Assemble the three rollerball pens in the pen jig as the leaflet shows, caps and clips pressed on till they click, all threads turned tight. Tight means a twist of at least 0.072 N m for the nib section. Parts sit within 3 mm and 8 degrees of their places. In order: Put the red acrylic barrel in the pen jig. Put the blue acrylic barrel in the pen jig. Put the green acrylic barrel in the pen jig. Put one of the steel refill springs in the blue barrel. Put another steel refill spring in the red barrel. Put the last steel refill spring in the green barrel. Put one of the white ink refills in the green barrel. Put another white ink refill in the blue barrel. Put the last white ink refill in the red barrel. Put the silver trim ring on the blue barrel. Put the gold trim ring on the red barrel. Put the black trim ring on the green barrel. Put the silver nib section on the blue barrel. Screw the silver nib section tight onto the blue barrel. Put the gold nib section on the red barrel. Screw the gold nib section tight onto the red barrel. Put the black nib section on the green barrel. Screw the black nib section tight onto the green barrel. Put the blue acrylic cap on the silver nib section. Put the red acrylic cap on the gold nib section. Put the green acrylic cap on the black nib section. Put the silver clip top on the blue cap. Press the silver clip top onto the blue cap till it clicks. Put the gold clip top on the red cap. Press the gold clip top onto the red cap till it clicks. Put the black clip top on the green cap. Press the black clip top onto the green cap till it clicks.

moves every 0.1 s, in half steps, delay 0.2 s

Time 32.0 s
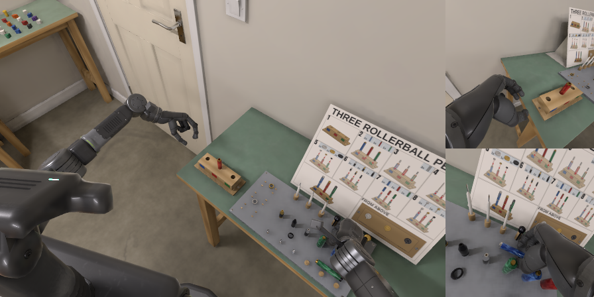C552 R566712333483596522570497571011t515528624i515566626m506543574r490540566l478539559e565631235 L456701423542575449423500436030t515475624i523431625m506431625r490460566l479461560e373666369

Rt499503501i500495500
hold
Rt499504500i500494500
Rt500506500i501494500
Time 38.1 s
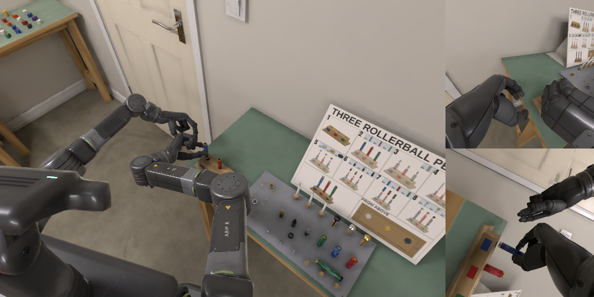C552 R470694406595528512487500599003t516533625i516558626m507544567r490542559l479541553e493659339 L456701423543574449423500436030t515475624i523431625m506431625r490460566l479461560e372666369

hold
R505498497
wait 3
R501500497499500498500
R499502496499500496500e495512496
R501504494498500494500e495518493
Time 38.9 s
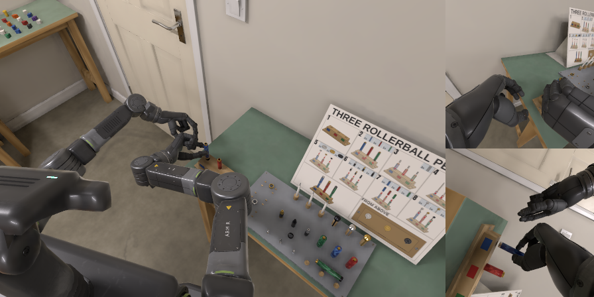C552 R470694405595528512487500599003t516533625i516558626m507544567r490542559l479541553e494659339 L456701423543574449423500436030t515475624i523431625m506431625r490460566l479461560e372666369

R501502494e495520493
R502500496e498516494
R501500497499500498500t499505498i501494498l500499501e498514494
R501502497e498516494
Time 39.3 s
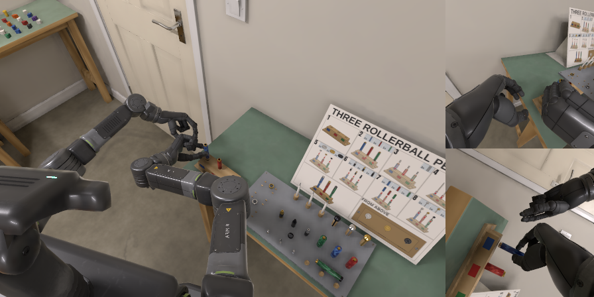C552 R470695405596525512487502599003t516533625i516558626m507544567r490542559l479541553e493661338 L456701423543574449423500436030t515475624i523431625m506431625r490460566l479461560e372666369

R501504497e498516494
R501506497e497518492
R503508498e497518492
hold
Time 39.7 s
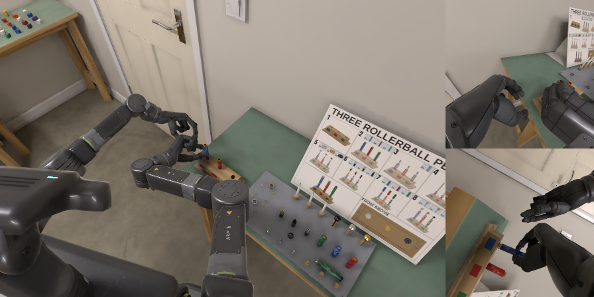C552 R470696405596524512487502599003t515532624i516557625m507545567r490542559l478540554e493664337 L456701423543574449423500436030t515475624i523431625m506431625r490460566l479461560e372666369

R501504497t502506499
R501502497t503507499i501493498m500500499l500501499
Rt503508498i501492497r500500499
Rt504509498i502491497m500500497r500500498l500501498
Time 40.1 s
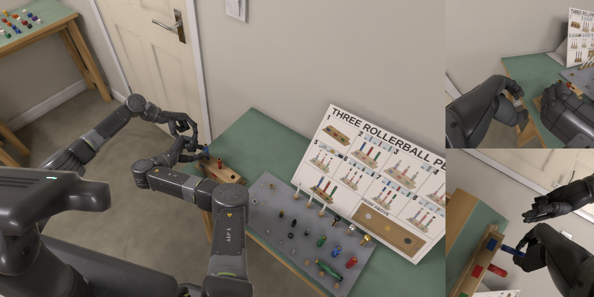C552 R470697405596524512487502599003t514533624i516558626m507545567r490542559l478540554e493666336 L456701423543574449423500436030t515475624i523431625m506431625r490460566l479461560e372666369

R502498496t504511497i502489496r500501497
R502490496l500501498
R502488499503500501500t504512497m500500499e502508496
R502488499507500500500t503510497i501491497e500514493
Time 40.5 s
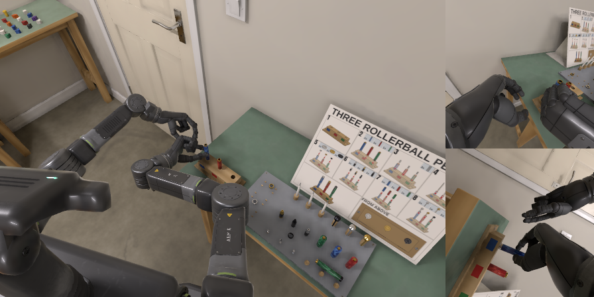C552 R470697405596524512487502599002t514533624i516557625m507545564r490543557l478541552e493666336 L456701423543574449423500436030t515475624i523431625m506431625r490460566l479461560e372666369

R501494497510500500500t501506498i500494498e499518491
R501496497512500499500t500505499i500495499m500500501r500499501l501499501
R501498497509500499500m500500502r500499502l501499502e498514494
hold
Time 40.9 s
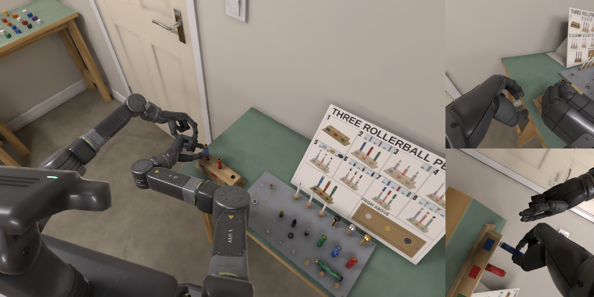C552 R470695405596524513487498599003t516533624i516557625m507545564r490543556l478542551e493668335 L456701423543574449423500436030t515475624i523431625m506431625r490460566l479461560e372666369

Rm500500502r500500502
hold
hold
hold
hold
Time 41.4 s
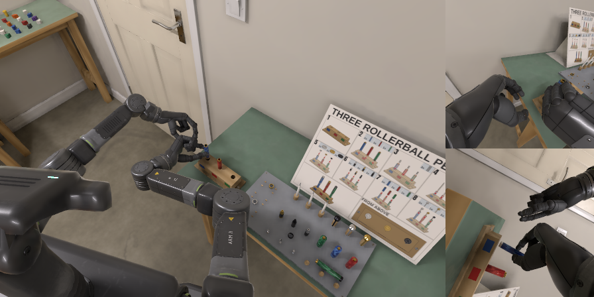C552 R470695405596523514487495599003t516533625i516558626m507545566r490542559l479541553e493670335 L456701423543574449423500436030t515475624i523431625m506431625r490460566l479461560e372666369

hold
R502498499496500498500
R502500499492500496500
R500500500488500493500
R500500500488500493500
hold
R501500497
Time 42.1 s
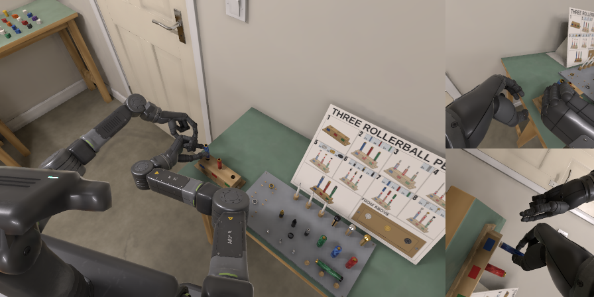C552 R470696405597521513487500599003t516533625i516558626m507545566r490542559l479541553e492670335 L456701423543574449423500436030t515475624i523431625m506431625r490460566l479461560e372666369

R501502497
R501504497
R501506497
R501508497
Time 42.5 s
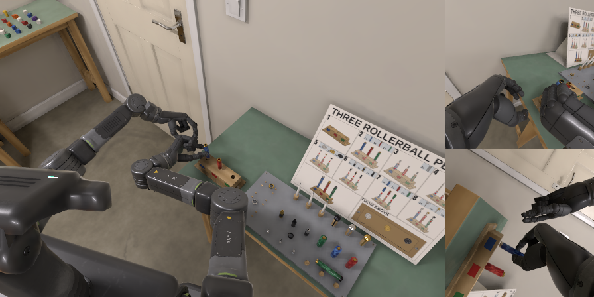C552 R470696405597520512487503599003t516533625i516558626m507545566r490542559l479541553e491670335 L456701423543574449423500436030t515475624i523431625m506431625r490460566l479461560e372666369

hold
R503504498t502506498i501494498l500500501
Rt502508498i501493498
Rt502509497i501492497m500500499r500500499l500500499
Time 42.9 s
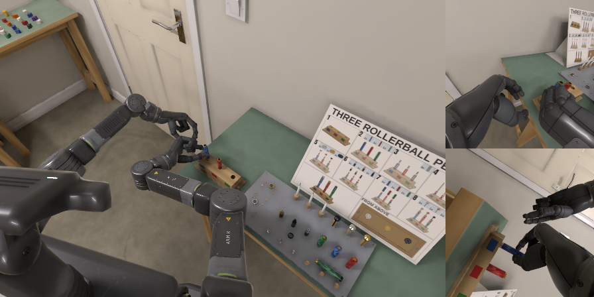C552 R470697405597519512487503599003t515533625i516558626m507545566r490542559l479541553e491670335 L456701423543574449423500436030t515475624i523431625m506431625r490460566l479461560e372666369

Rt503510497i502491497m500500498r499500498
R503496498t504512496i502489496m500500497l500501498
R503488498r500501498
R503484498498500504500
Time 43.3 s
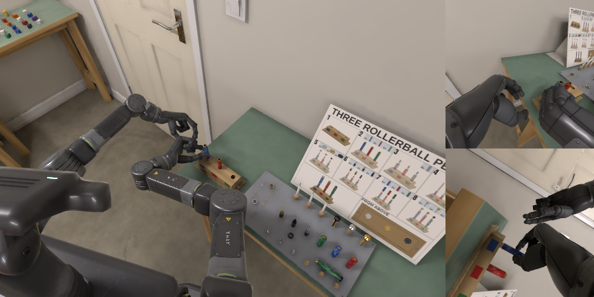C552 R470697405597519513487503599003t514533624i516557626m507545565r490542558l478541553e491670335 L456701423543574449423500436030t515475624i523431625m506431625r490460566l479461560e372666369

R504486499497500507500t501509498i501491497l500500499
R502492499497500507500t500505499i501494498
R501496497498500504500t500504499i501495498m499500501r500499501l501499501
Rm499500502r500499502l501499502
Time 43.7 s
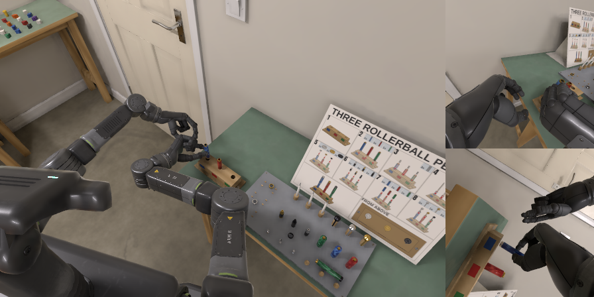C552 R470696405597522512487504599002t517534624i516557626m507545563r490543557l478542551e492670335 L456701423543574449423500436030t515475624i523431625m506431625r490460566l479461560e372666369

Rt500506499m500500503
hold
hold
hold
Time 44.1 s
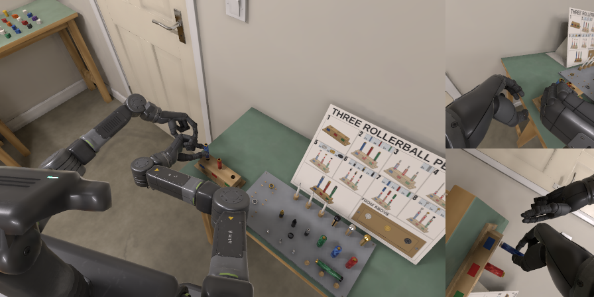C552 R470696405596523512486505599003t516533625i516557625m506545565r490542558l478541553e492669335 L456701423543574449423500436030t515475624i523431625m506431625r490460566l479461560e372666369

hold
R502498499499500498500
R501500497498500497500
R501500497498500494500
R501502497498500494500
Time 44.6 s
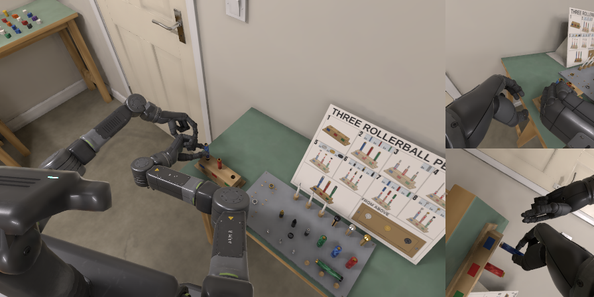C552 R470696406597523512487505599003t516533625i516558625m507545566r490542558l478541553e492669335 L456701423543574449423500436030t515475624i523431625m506431625r490460566l479461560e372666369

R501502497
R501504497
R501506497
R501508497
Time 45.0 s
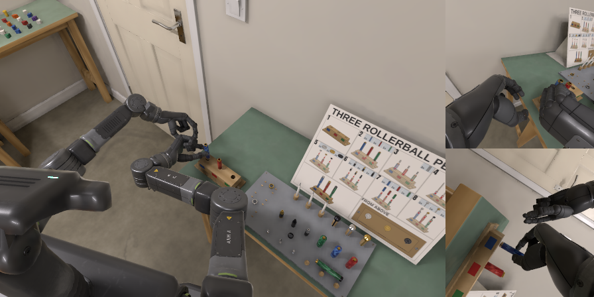C552 R470696405597520512487507599003t516533625i516558625m507545566r490542558l478541553e491670335 L456701423543574449423500436030t515475624i523431625m506431625r490460566l479461560e372666369

R501506497
hold
hold
hold
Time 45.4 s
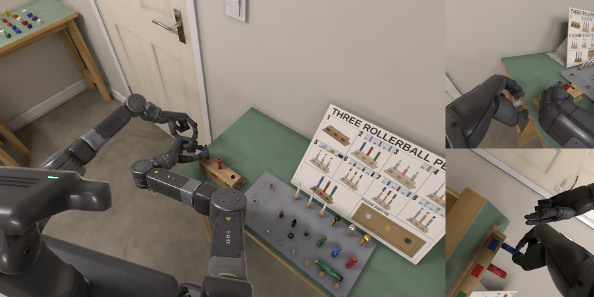C552 R470698405597520512487507599003t516533625i516558625m507545566r490542558l478541553e491670335 L456701423543574449423500436030t515475624i523431625m506431625r490460566l479461560e372666369

R502500499t502506498i500495499r500500501l500500501
R502502499
R502506499
R502508496
R502514496
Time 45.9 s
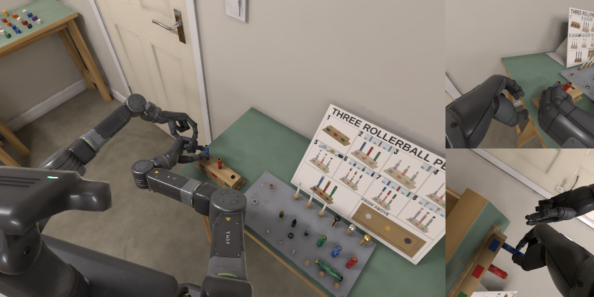C552 R470698406597520512487507599002t516534624i516558626m507545566r490542559l478541554e490671335 L456701423543574449423500436030t515475624i523431625m506431625r490460566l479461560e372666369

R501520497
R501522497
R501516497
R502508499
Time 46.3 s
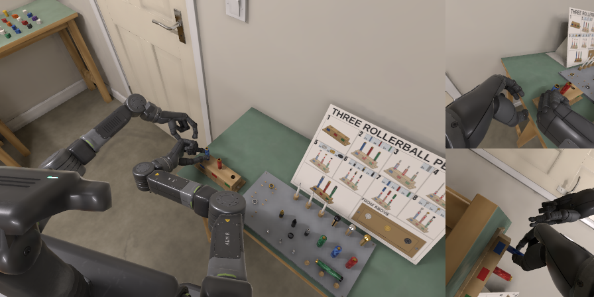C552 R470702405597520512487507599002t516534624i516558626m507545566r490542559l478541554e490672334 L456701423543574449423500436030t515475624i523431625m506431625r490460566l479461560e372666369

hold
Rt500505499
hold
hold
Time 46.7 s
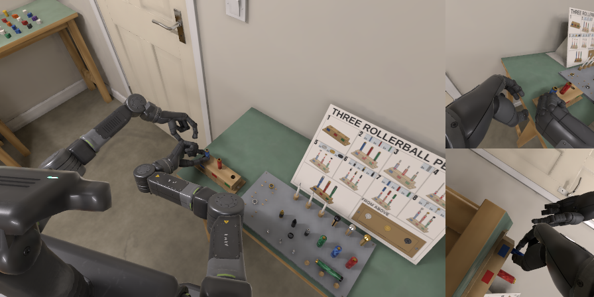C552 R470704405597520512487507599002t516533624i516558626m507545566r490542559l478541554e489673333 L456701423543574449423500436030t515475624i523431625m506431625r490460566l479461560e372666369

R501498497500504500500t500503499i500497499
R501498497500506500500t501500500i500501500
R501498497500508500500t501499500
R499496498500506500500t501498500i500502500
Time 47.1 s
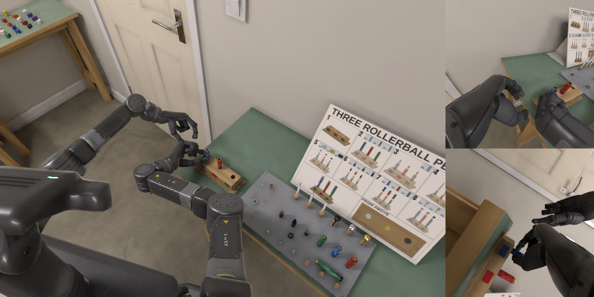C552 R470704405598520510488507599003t516533625i516558626m507545566r490542559l478541554e489673333 L456701423543574449423500436030t515475624i523431625m506431625r490460566l479461560e372666369

R486494497500504500500t500498500i500502500
R469490494t500497500i500503500
R450486491501500502500t499496500i499507500m500500502r500500502l500500502
R445484484499496503500t499497500i499506500m500501503r500498503l500499504
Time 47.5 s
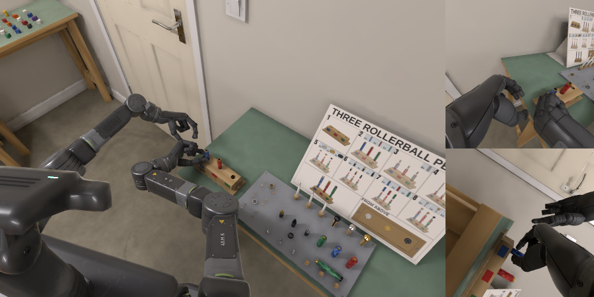C552 R468704405598520507492507599006t517531625i516560626m507545566r490542559l478541554e485673334 L456701423543574449423500436030t515475624i523431625m506431625r490460566l479461560e372666369

R471486472497486509500i499504500m499501503r500498504e523498501
R511488456494476516500m499500502r500498503l501499503
R546490447495468521500t499500500m500500502r500500502l501499502
R557492442493466522500m500500502r500500502
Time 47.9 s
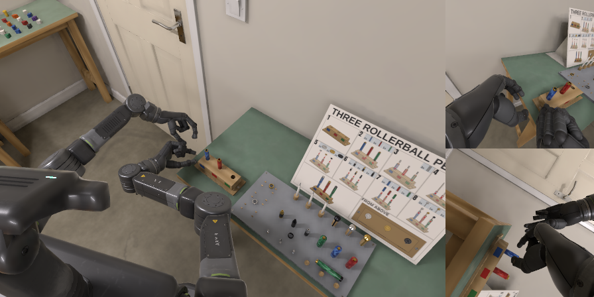C552 R460701402596523512486508599013t516528625i515566626m506545569r490540563l478540557e481672334 L455701423543574449423500436030t515475624i523431625m506431625r490460566l479461560e372666369

R558492443493466522500m500500502l500500501
R556492444493466522500r500500502
R556492444493466522500m500500501e629492448
R558494443491466523500m500499501e628484439
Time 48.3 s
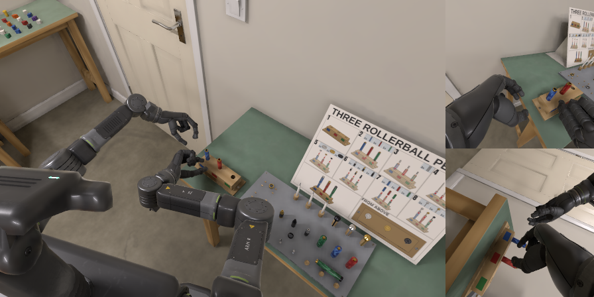C552 R470701392587538532463508592013t515528625i515566626m506545572r490540565l479539559e507674330 L456701423543575449423500436030t515475624i523431625m506431625r490460566l479461560e372666369

R559492445490466521500
R559492445489466520500m500499501
R559492445488466518500m500500501
R558494446485466517500m500500501
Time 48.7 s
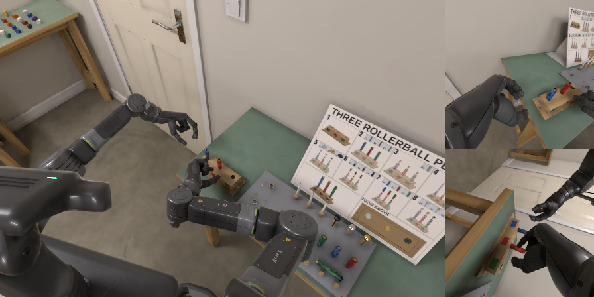C552 R480700383571551548441506581012t515528625i515566626m506544573r490540566l479539560e531672319 L456701423543574449423500436030t515475624i523431625m506431625r490460566l479461560e372666369

R559494448481466515500m500500501
R559492448481466515500
R559492448481466515500
R557492449481464515500
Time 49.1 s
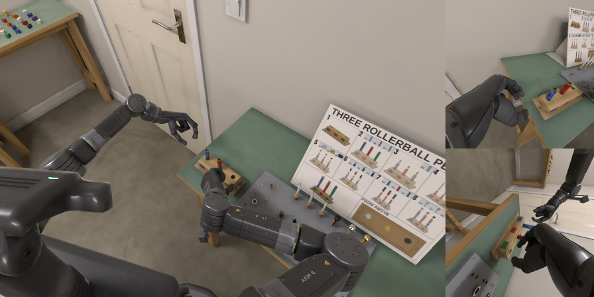C552 R490700373553564556424507565012t515528625i515566626m506544574r490540566l479539560e552665301 L456701423543574449423500436030t515475624i523431625m506431625r490460566l479461560e372666369

R557494449481464515500
R557494449481466515500
R555494453480468514500
R553494457481470511500
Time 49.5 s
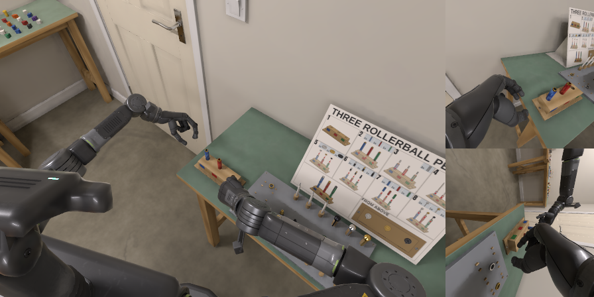C552 R500699363533575558410505544012t515528625i515566626m506544574r490540566l479539560e565651280 L456701423543575449423500436030t515475624i523431625m506431625r490460566l479461560e373666369

R551494461480470506500
R551494461479470505500
R551494458478468503500
R552496455478466503500
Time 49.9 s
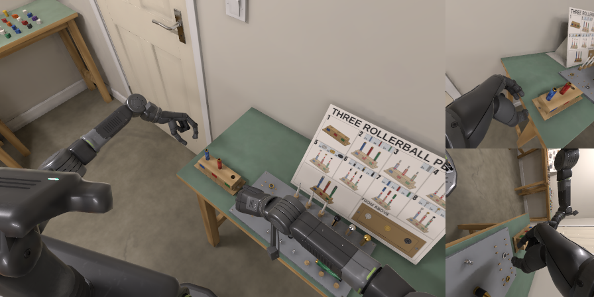C552 R510699355517583552403504525012t515528625i515566626m506544574r490540566l479539560e569640266 L456701423542575449423500436030t515475624i523431625m506431625r490460566l479461560e373666369

R553494454477464501500
R555494453475464503500
R555494453475464503500
R554496451475464503500
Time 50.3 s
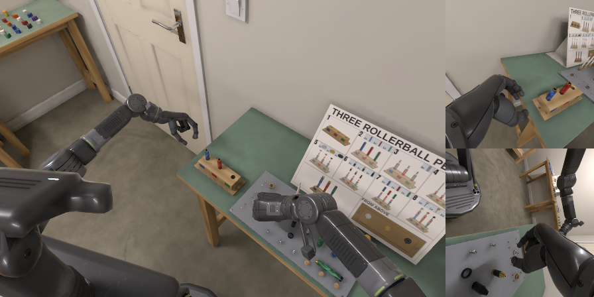C552 R520699346505590543400504502012t515528625i515566626m506544574r490540566l479539560e570637259 L456701423542575449423500436030t515475624i523431625m506431625r490460566l479461560e373666369

R552496452476464500500e501492512
R552496452475464495500
R550494453475464493500
R550496453476466490500
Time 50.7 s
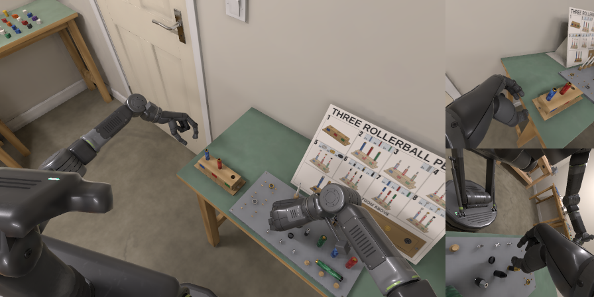C552 R530698336495596528402502478012t515528625i515566626m506544574r490540566l479539560e570637258 L456701423542575449423500436030t515475624i523431625m506431625r490460566l479461560e373666369

R552496452477466487500
R552496452477464487500
R552496452477464487500
R549496452477464487500
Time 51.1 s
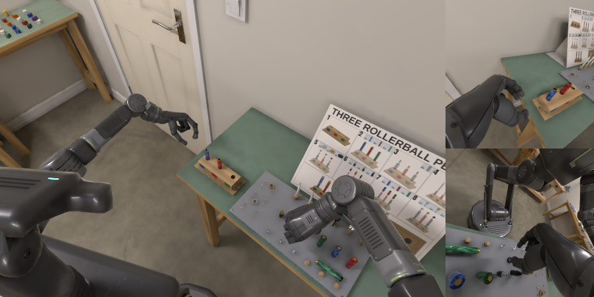C552 R540698327497599514410503457012t515528625i515566626m506544574r490540566l479539560e570636260 L456701423542575449423500436030t515475624i523431625m506431625r490460566l479461560e373666369

R547502456477464487500
R542512459478464486500
R532526469481468486500
R520538479484474487500
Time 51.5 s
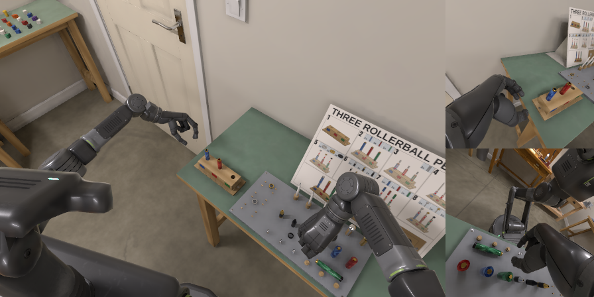C552 R550698318502600500423501436012t515528625i515566626m506544574r490540566l479539560e570636262 L456701423542575449423500436030t515475624i523431625m506431625r490460566l479461560e373666369

R508538490489482491500e499504530
R502532496
R499520498
hold
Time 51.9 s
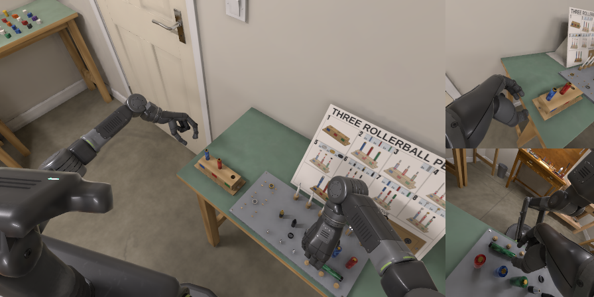C552 R554705314510599491434500425012t515528625i515566626m506544574r490540566l479539560e569637267 L456701423542575449423500436030t515475624i523431625m506431625r490460566l479461560e373666369

hold
hold
hold
hold
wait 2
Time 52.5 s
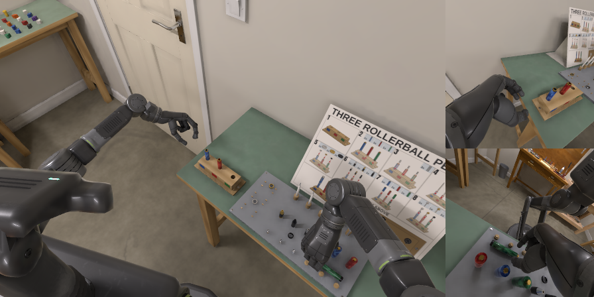C552 R554707314510599491434500425012t515528625i515566626m506544574r490540566l479539560e569637267 L456701423542575449423500436030t515475624i523431625m506431625r490460566l479461560e373666369

R496498501
hold
R496498501
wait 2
R497504499
R497512502499500498500
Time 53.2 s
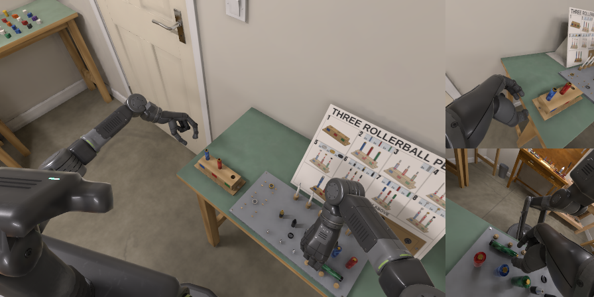C552 R553707314510599491434500425012t515528625i515566626m506544574r490540566l479539560e569637268 L456701423542575449423500436030t515475624i523431625m506431625r490460566l479461560e373666369

R497518502
R498518501
R499514498
R499510498
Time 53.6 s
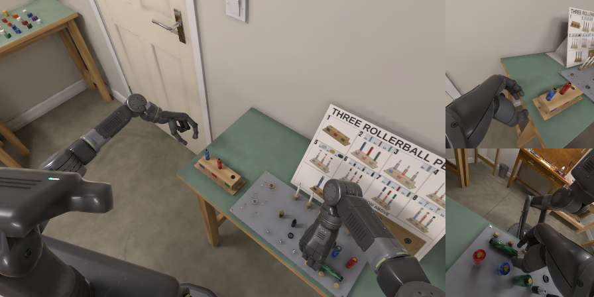C552 R553710315511599491434500425012t515528625i515566626m506544574r490540566l479539560e569638269 L456701423542575449423500436030t515475624i523431625m506431625r490460566l479461560e373666369

hold
R497500499
hold
hold
Rt500506500i501493500
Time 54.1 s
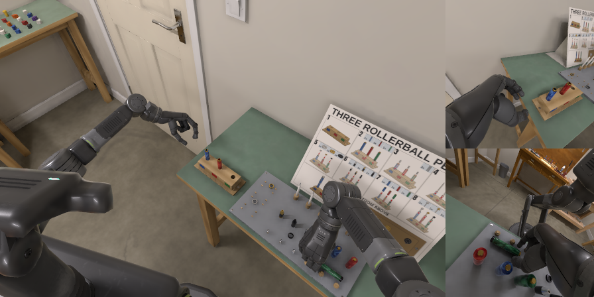C552 R553712315511599491434500425012t515528625i515566626m506544574r490540566l479539560e569639270 L456701423542575449423500436030t515475624i523431625m506431625r490460566l479461560e373666369

hold
Rt500506500i501492500
Rt500506500i501492500
Rt500502499i500497499
Rt500505498i501493497r500500499
